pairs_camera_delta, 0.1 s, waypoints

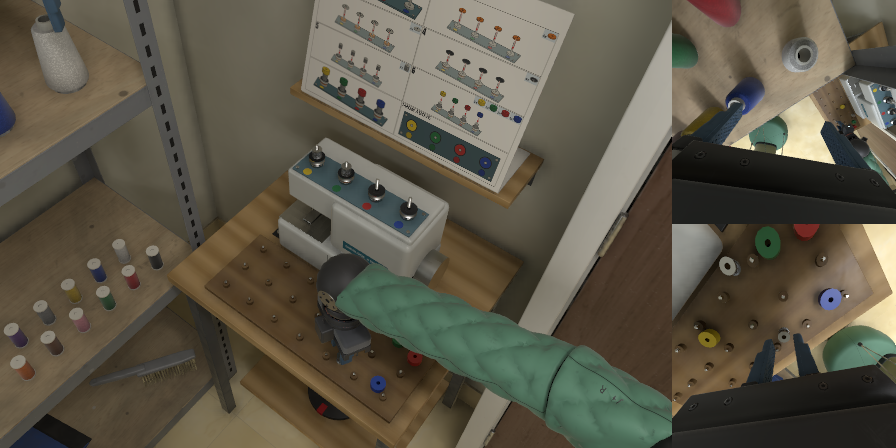R 10 217 1059, -2 63 78, 40 72 -57, 27. L -422 -261 785, -2 63 78, 100 -4 6, 110. Camera 1715, 2 -63 -78

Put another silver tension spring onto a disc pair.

R: position x=-1 y=+18 z=+23 rotation rx=-0.4 ry=+1.9 rz=+1.9 | L: position x=+0 y=+0 z=+0 rotation rx=+0.1 ry=+0.0 rz=+0.0
